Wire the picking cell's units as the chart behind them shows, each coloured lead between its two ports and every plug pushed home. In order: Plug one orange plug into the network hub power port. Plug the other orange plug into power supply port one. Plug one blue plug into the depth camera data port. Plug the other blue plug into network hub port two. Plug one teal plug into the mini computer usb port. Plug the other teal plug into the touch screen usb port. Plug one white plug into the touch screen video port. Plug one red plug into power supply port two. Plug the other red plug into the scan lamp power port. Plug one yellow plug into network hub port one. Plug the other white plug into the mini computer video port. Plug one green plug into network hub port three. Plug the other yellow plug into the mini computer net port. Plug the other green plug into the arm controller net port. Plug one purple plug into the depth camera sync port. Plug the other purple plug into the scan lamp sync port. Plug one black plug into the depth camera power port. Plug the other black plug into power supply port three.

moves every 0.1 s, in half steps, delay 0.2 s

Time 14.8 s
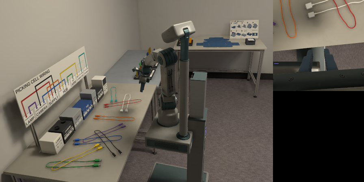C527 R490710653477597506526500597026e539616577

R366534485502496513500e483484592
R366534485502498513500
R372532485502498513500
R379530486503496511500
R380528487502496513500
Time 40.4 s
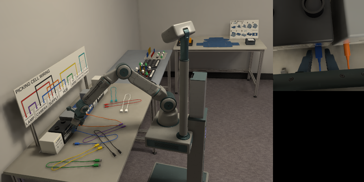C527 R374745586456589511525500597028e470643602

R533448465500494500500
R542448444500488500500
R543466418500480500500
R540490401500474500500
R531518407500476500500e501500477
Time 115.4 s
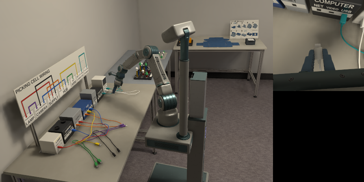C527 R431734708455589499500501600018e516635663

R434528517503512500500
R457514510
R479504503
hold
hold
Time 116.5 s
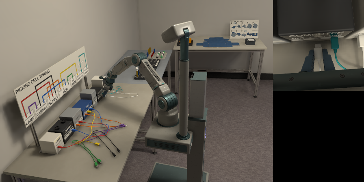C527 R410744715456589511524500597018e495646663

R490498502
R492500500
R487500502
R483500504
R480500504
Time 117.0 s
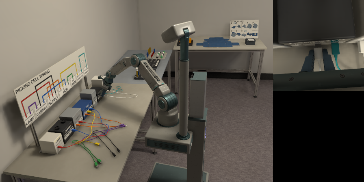C527 R407744716456589510524500597018e494648663

R476500506
R475500504
hold
R482500502
hold
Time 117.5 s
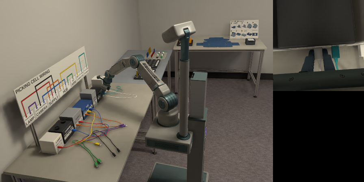C527 R405744717457590510524501597018e492650663

hold
R492500500
R499500499
R501500499
hold
R500498500500500500500
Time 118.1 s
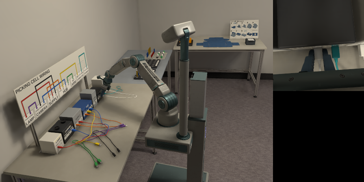C527 R405744717456589511524500597018e493649663

hold
hold
R500498497500498500510
hold
R503496500
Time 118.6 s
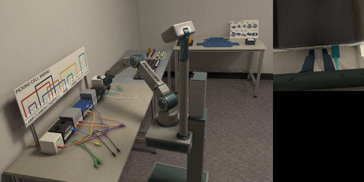C527 R405744716456589511524500597024e493649663

R511480497
R522458485
R528446450500492500500
R526448413500482500500
R519468386500474500500
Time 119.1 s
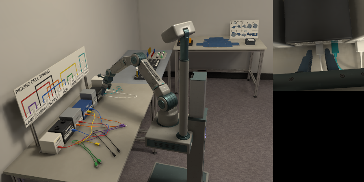C527 R409737712456589510522500598028e497642659

R509486372500470500500
R505498365499464499500
R502498362499462499500
R505496362499460499500
R505496362499458499500
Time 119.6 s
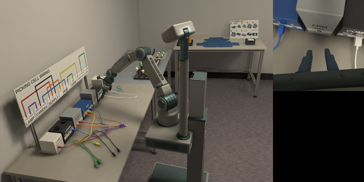C527 R412732679454589497493500600028e505630649

R506496364499456499500
R506498364500454500500
R506496364500452500500
R506496364499450499500
R506496364499450499500
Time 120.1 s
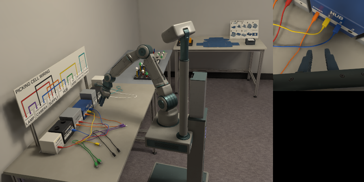C527 R414731646459589482458499591028e508626644

R506498364499450499500
R508496365500450500500
R508496365499450501500
R510496365499450499500
R509498366499450499500
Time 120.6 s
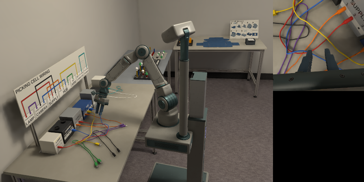C527 R416730606473589464419499559028e503626638

R508496365500450500500
R509496366500452500500
R509496366500454500500
R511496368499454499500
R509496369499454499500
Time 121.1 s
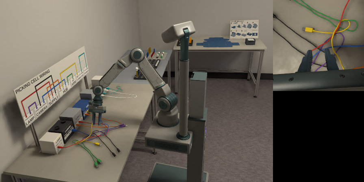C527 R419729570492589456402500518028e490631631

R509496369500456500500
R509496369500460500500
R509496369499462501500
R508504371499464501500
R508518376500466500500
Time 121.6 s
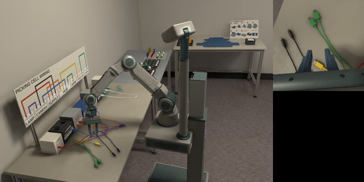C527 R421728535510589456402500478028e474640617

R505546401500470500500
R504568432500476500500
R502564464499486501500
R502546486499494501500
R501522499
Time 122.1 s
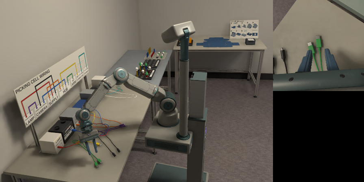C527 R423740513521589460411501455028e462655600

hold
R499500501
hold
R501502499500500500497
R510510482
R516518466
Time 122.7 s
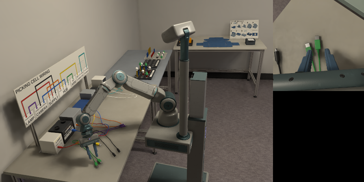C527 R423743512521589460411500455028e461656600

R519522461500498500500
R516522466
R509528481
R504532493
R500524500
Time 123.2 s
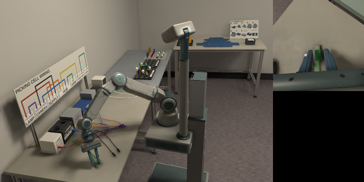C527 R427747505521589460411500454025e460659595

hold
R498500506
R495500512
R494500513
R494500513
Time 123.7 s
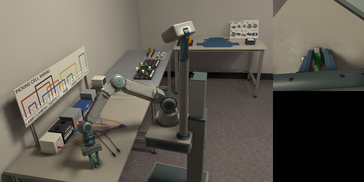C527 R427752505521589460411500454025e459661594

hold
hold
hold
R500500500500500500474
hold
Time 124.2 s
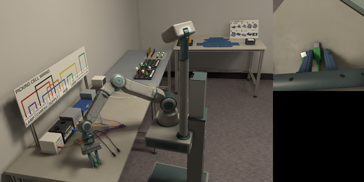C527 R426752507521589460411500454025e458661595

hold
hold
R501496499
R507478493
R513456482
